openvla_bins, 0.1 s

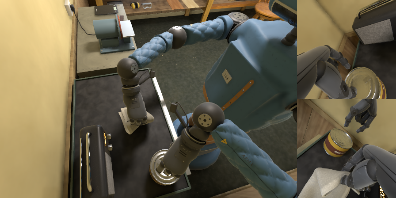R -35 88 584, -4 56 83, 25 81 -53, 0, tips 15 38 124, 24 56 125, 6 45 64, -14 43 57. L 65 209 472, -4 53 85, 58 -68 45, 28, tips 17 -16 123, 26 -77 125, 6 -44 75, -13 -41 67. Camera 670, 4 -54 -84

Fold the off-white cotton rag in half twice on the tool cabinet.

128 121 118 128 128 128 0 128 128 128 128 128 128 128 128 128 128 128 128 128 128 128 128 128 128 75 128 128 128 128 128 128 128 128 128 128 128 128
